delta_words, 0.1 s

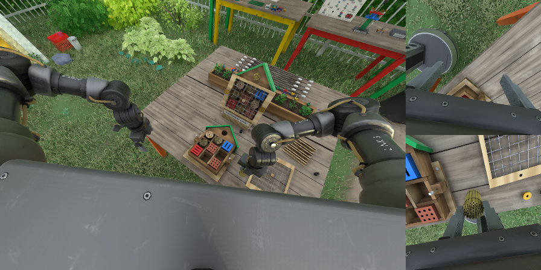R 214 677 168, 0 100 0, 81 0 -59, 36. L -281 616 312, 0 100 0, 6 0 100, 110. Base. Camera 846, 0 88 48, 100 0 0

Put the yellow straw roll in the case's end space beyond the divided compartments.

R left 15 up 3 away 54 cw 3 close 6 L left 1 B500500500
